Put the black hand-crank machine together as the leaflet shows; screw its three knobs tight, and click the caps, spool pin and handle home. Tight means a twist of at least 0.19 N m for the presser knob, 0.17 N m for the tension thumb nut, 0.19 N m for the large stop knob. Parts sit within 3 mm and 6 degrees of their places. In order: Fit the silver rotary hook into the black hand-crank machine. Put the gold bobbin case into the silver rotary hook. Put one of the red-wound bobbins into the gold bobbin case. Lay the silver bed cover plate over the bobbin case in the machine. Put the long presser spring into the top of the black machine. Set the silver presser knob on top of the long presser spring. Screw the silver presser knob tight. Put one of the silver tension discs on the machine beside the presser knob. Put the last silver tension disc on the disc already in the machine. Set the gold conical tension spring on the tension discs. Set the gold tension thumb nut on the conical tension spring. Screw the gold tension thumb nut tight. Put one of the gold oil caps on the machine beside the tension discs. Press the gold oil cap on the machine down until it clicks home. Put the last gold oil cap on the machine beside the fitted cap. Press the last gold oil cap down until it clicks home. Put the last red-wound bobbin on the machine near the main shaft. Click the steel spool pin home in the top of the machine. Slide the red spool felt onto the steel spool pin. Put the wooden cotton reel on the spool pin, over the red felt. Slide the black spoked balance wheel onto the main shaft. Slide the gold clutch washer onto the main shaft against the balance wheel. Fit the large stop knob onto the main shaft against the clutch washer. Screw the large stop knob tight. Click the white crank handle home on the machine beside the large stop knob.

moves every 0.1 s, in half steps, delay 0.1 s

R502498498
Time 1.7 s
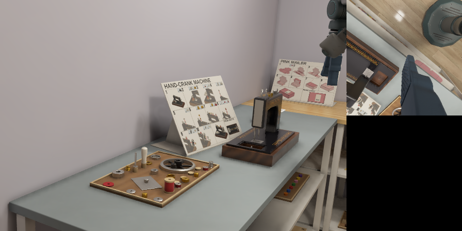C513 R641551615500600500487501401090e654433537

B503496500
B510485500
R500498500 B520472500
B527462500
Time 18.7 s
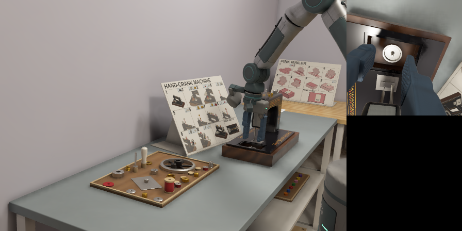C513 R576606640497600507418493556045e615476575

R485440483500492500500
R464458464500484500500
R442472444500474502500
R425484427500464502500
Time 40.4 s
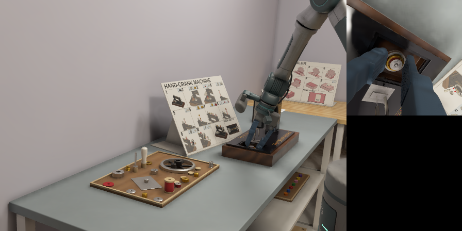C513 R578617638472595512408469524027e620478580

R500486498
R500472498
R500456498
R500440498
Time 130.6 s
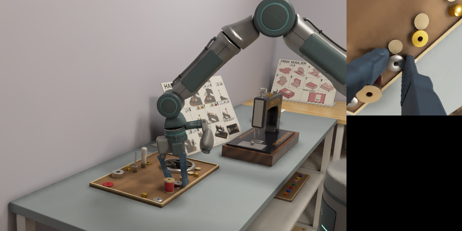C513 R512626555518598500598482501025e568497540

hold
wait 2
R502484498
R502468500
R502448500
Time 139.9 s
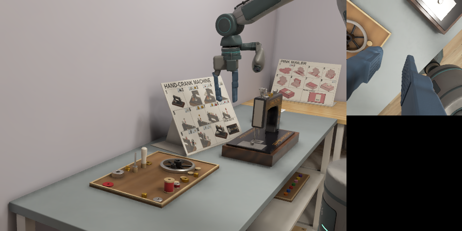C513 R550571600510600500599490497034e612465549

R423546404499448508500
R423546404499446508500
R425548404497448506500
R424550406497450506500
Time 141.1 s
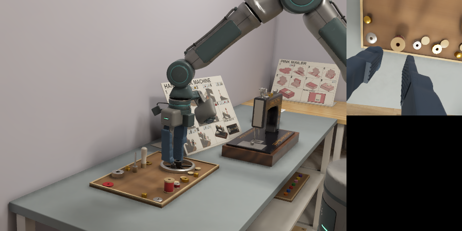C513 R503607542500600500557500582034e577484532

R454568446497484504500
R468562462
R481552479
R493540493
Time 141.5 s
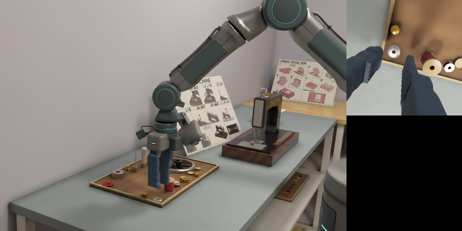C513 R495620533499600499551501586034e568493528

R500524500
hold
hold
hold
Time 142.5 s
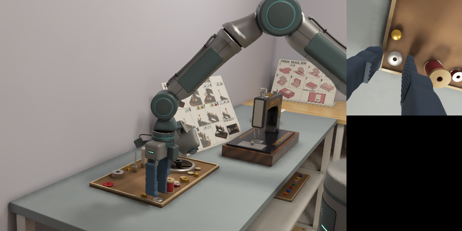C513 R495624533498600499551502586034e567495528

R506506499500500498486
R511514498
R508516499
R504514499
R502510500
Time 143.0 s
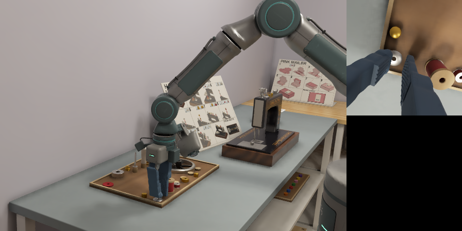C513 R496627533499600499551501586020e565497528

R502508500
hold
hold
hold
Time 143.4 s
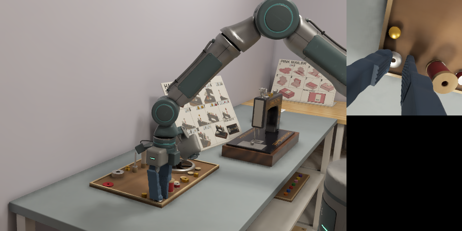C513 R496628533499600499551501586020e565497528

R500500500
R497500493502500498500
R494498489505500497500
R494498487
R498498489
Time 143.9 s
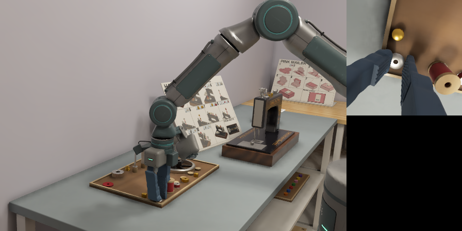C513 R495628531501600501551498586020e564499527

R501496494
R500494498
R498490498
R499488496
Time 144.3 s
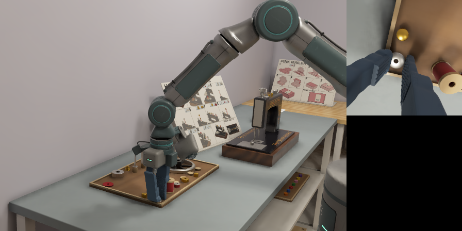C513 R495627531501600501551498586020e564498526

R497484493
R495482491
R494482489
R496486489
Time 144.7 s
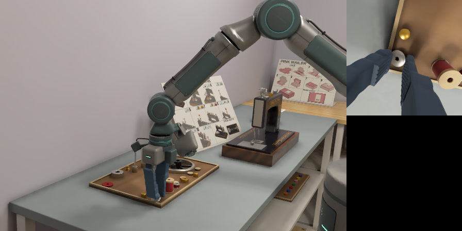C513 R494624529501600501551498586020e565497525

R496492489
R496498489
R496508489
R496514489498500502496
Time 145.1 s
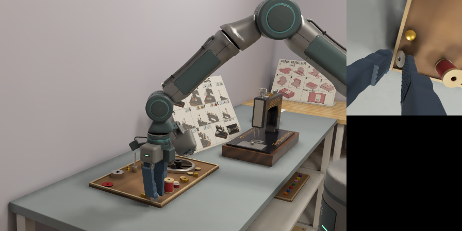C513 R492624527501600501551498586020e565498524

R495516491
R499510494
R501506496
hold
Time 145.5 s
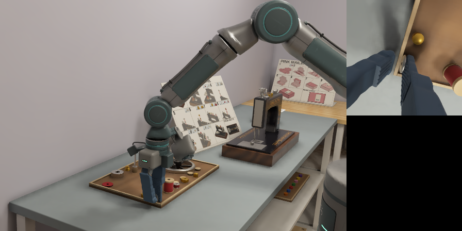C513 R491627525500600500551499586016e563500524

hold
R502496502500500502484
hold
R502496500
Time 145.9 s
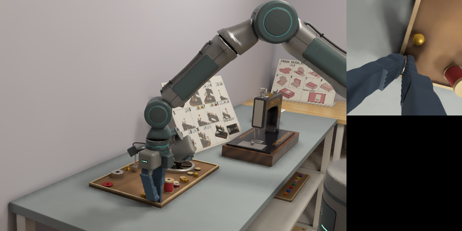C513 R492627526500600500551500586003e563500524

hold
R502496500498500500500
R502492500493500503500
R502490500489500506500
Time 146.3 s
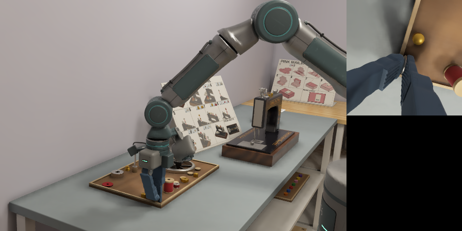C513 R491627526499600498551502586003e564499525

R502490500491500507500
hold
hold
hold
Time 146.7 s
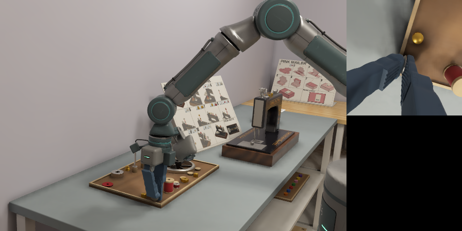C513 R491626526496600494551507586003e565498526

R504480503500504500500
R505464507498512502500
R512454516498530502500
R520460528496544501500
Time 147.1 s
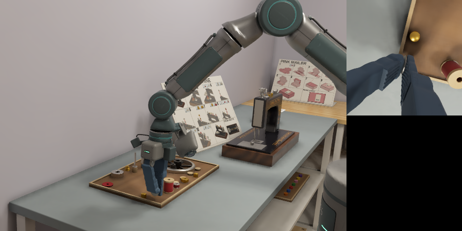C513 R492620527495600494560508580003e568494527

R523466534497552504500
R522476536497554504500
R523482534497554504500
R523486534497554504500
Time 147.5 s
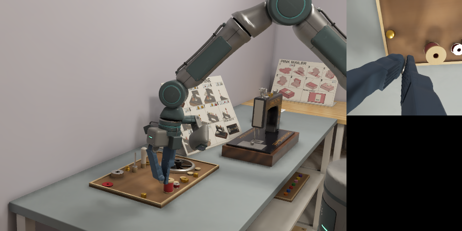C513 R497615534490599494585512551003e574487530

R522488536499554504500
R524490536499554504500
R526492539499554504500
R528494541499552504500
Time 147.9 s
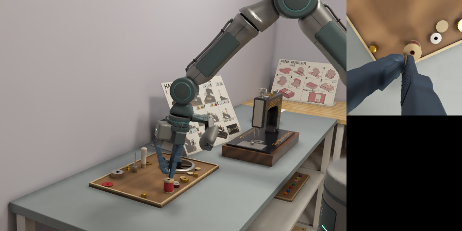C513 R501613542485599498598515514003e578483533

R527498543501546504500
R528504541502536502500
R520512528500520500500
R510516514500508500500
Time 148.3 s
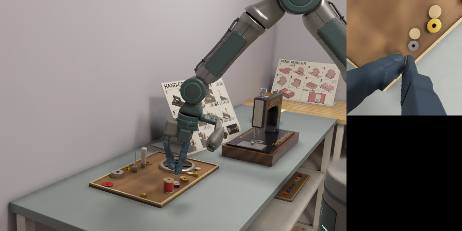C513 R506615550483599502598517488003e581481536

R504512503
hold
hold
R502496500
R502498502
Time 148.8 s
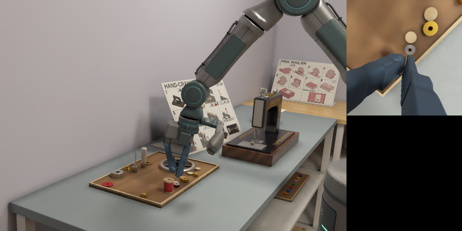C513 R506616551483599502598517487003e580482536

R503502509
R503510517
R503518517
R502524512
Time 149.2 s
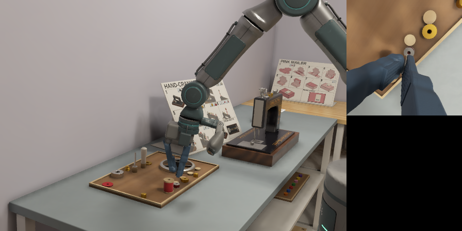C513 R507618553483599502598517487003e579484538

R501524504
R502520500
R502512498
R502508498500500502521
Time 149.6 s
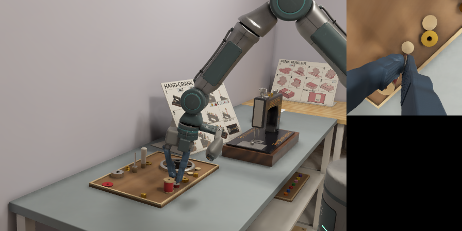C513 R506623554483599502598517487003e576486539

hold
hold
hold
R502498500
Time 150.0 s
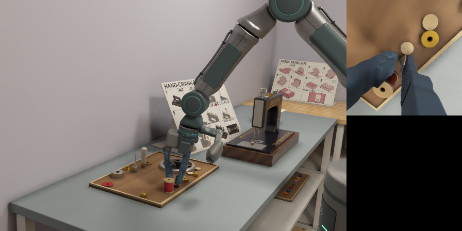C513 R507624554482598502598518487027e576486539

hold
R502498500500500498500
R508498499500500490500
R513498496499500482500
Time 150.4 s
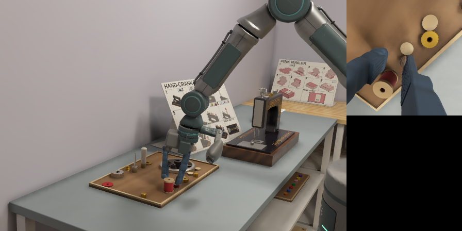C513 R507624554485599502598515487027e576487539

R515498496496500475503
R515498496496500473500
R514498498497500471500
R515498496496500473500
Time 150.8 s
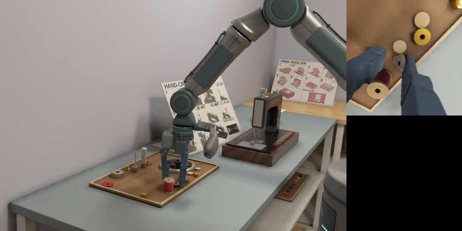C513 R510624554504600500599496487030e572491539

R511504498496500477500
R506506499497500481500
R502506498
hold
